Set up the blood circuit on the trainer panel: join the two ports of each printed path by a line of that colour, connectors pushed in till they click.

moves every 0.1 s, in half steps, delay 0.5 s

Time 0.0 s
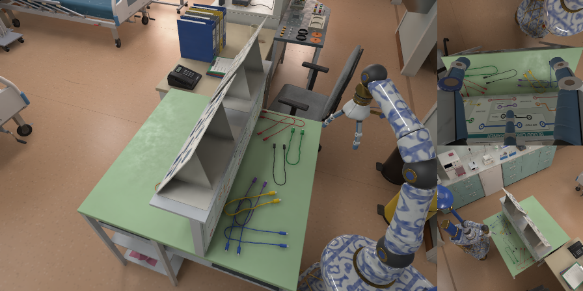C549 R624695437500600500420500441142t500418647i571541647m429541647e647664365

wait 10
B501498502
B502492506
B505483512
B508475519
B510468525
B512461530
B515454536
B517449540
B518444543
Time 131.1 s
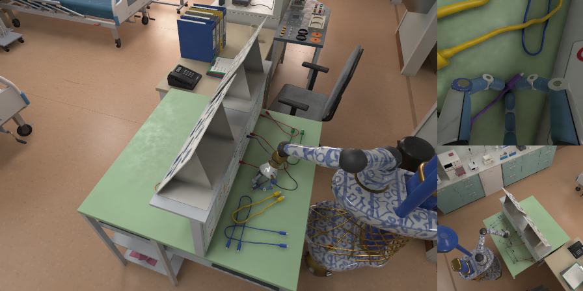C549 R549799439453583471419473552021t500481633i516510632m484510632e624703406

R500506500
R500508500t500504500i501500500m504498500
Rt500504500i501500500m504498500
Rt500504500i500499500m504498500
Rt500504500i500499500m504498500
Rt500500499i498498499m502499498
Rt500503498i495496498m505497497
Ri494496498m505496496
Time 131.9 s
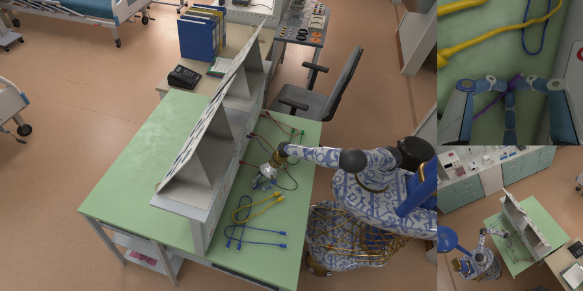C549 R549799439453583471419472552014t500487632i515510632m488507633e624703406

R500498500
R500492500
R500484500t500503498
R500480500t500503498m504497497
R500476500
R500474500
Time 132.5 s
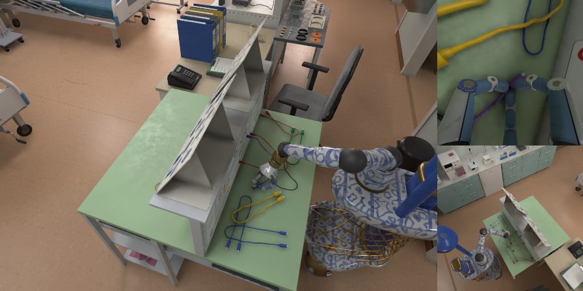C549 R549800439453583471419472552011t500489632i515508631m490506633e624703406

R500484500m504497497
hold
hold
R500478504500504500500t500506497i496498498m507495495
R502456508499512502500t500508495i493496495m510493492
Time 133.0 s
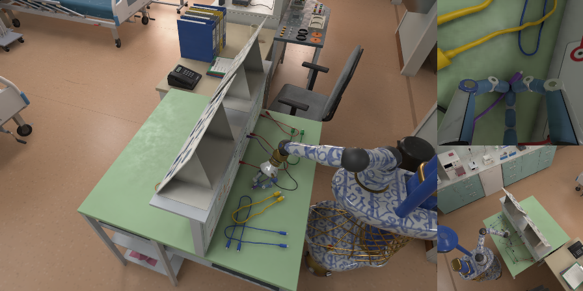C549 R549795439453583471419472552006t500490632i511506630m492506632e625701406

R506446513498520503500m511493492
R506444517498526503500t500508494i494497496m511492490
R504454521498532503500t500509494i494497497m512491490
R502466524498534503500
R501478526500534504500
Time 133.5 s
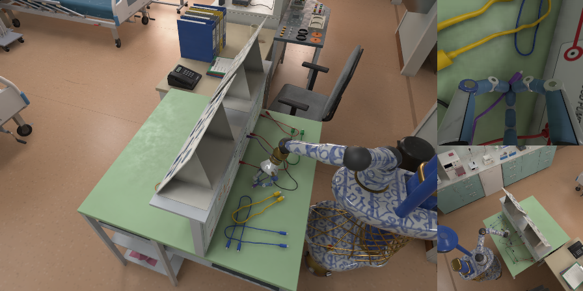C549 R549790439452583472420472554005t500490632i510506630m492506633e628697406

R501482526500534504500t500509494i494497496
R501484526500534504500m512490489
R497486528501534505500
R498488527501534505500
R498486527500536504500
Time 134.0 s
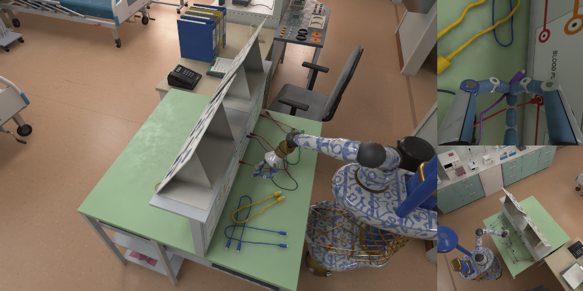C549 R550779445444581483437471572001t500492632i506503628m493507633e635691403

R498486527500534504500
R493486526502534504500
R485486528502534504500
R475488530502530504500
R464494525502522504500
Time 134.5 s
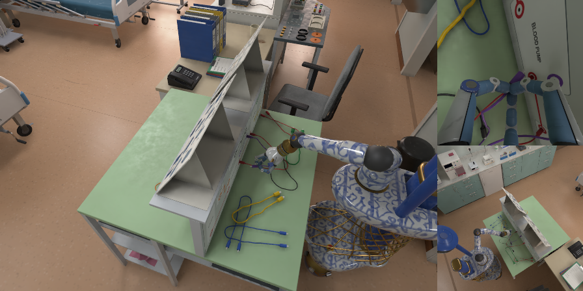C549 R549774453438579503465469588001t500492632i506503628m494507633e639691399

R459500518501512503500
R473502510
hold
hold
hold
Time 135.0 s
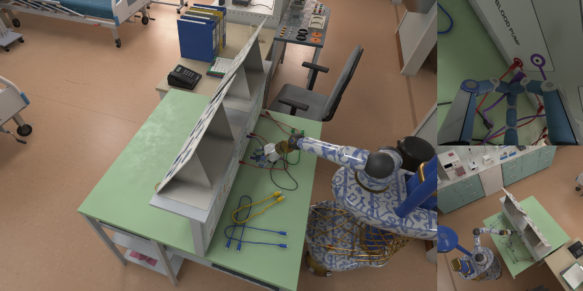C549 R546771461440576523495468595001t500492632i506503628m494507633e639695394

hold
R496498500499502497500
R493496500499504495500
R492498502499504495500
R492498502497504493500
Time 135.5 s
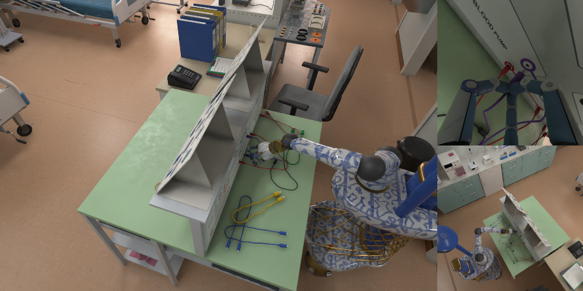C549 R540771464440576526501468595001t500492632i506503628m494507633e635699395

R490498501497504493500
R493498500499502495500
R495498501500502496500
R493498503
R493500503
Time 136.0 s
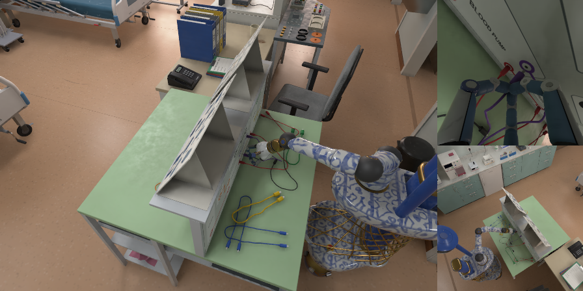C549 R538770464444578527502469595001t500492632i506503628m494507633e633701395

R495500501499500502500
R495500501500498507500
R495498501504498512500t500508495i495497497m511490491
R493498503505498515500t500509494i494497496m512489489
R493500503505498515500t500510493i492496494m514489487
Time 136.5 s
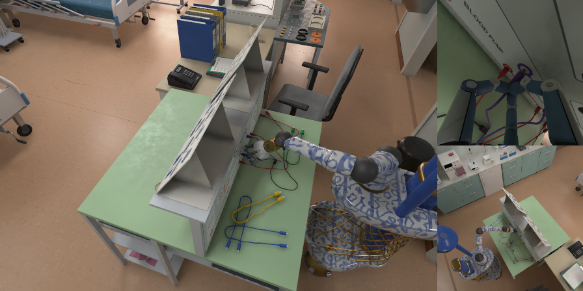C549 R536770464447580528503469595001t500492632i506503628m494507633e630704396

R500500500499500497500t500512491i490495492m516488485
hold
Rt500512491m516487484
Ri490494492
hold
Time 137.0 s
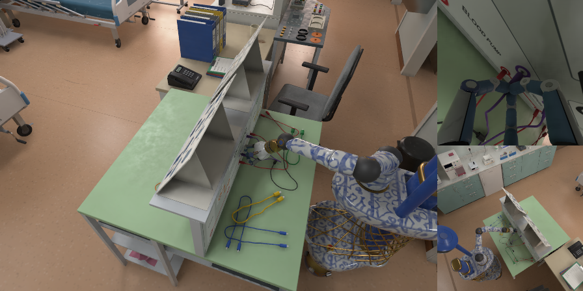C549 R536770465440575528504468595001t500492632i506503629m493507633e632702396

hold
R497498501501500503500t500513491i489494491m517487484
R497498501503500511500
R497496501508498519500
R499496502508498521500
R499498502508498519500
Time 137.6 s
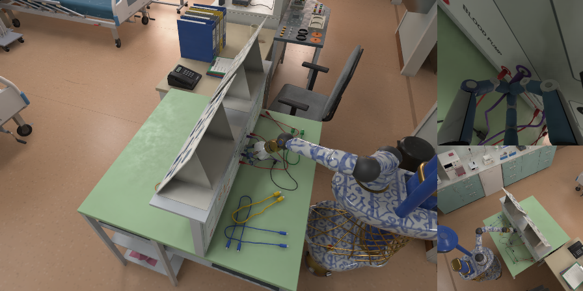C549 R536770464442577528503468595000t500492632i506503629m493507633e632702396

R495498504m518486483
R491500504502500504500
R488500504
R485500505
R483500506
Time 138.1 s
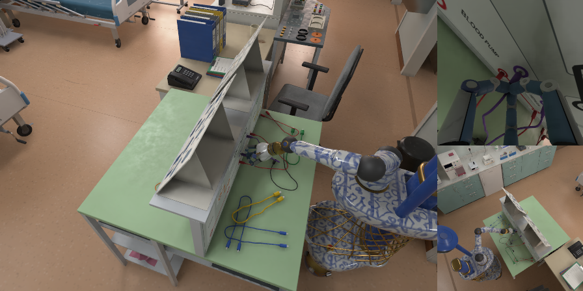C549 R536769464433567530507465593000t500492632i506503629m493507633e634700395

R481502508
R479502508
R476502509
R476502509
R473504510
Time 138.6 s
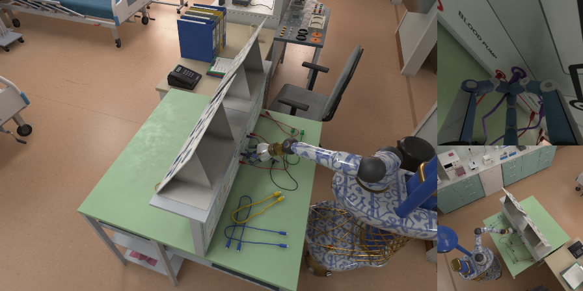C549 R535769465431565531508463593000t500492632i506503629m493507633e634700394

R469506512
R467506513
R496506502500500500500
hold
R493504503
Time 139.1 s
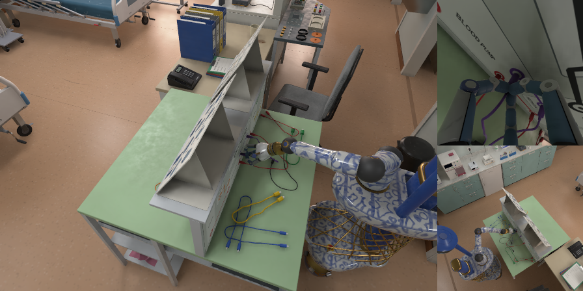C549 R534769465431565531508463593001t500491632i506503628m492507633e634701395

hold
hold
hold
R493502503
R497502501
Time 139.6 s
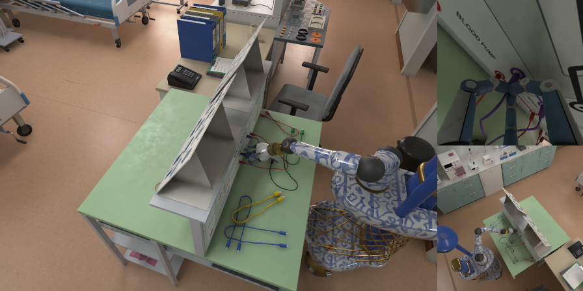C549 R534769465431565531508463593001t500491632i506503629m492507633e634700395

R498504499
R498506499501500503500
R496506500
R492504502
R488504504
R485504505
R481504505
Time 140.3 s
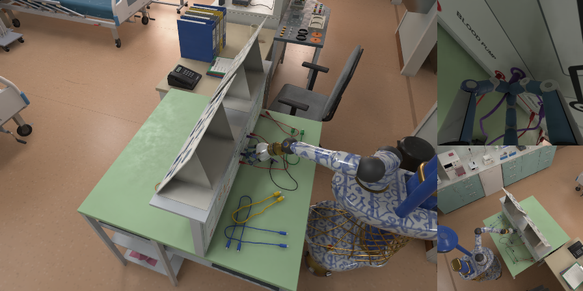C549 R534769465431565531508464593001t500492633i506503629m493507633e634700394

R477504507
R476504509
R473504510
R475502506
R497502501500500500500
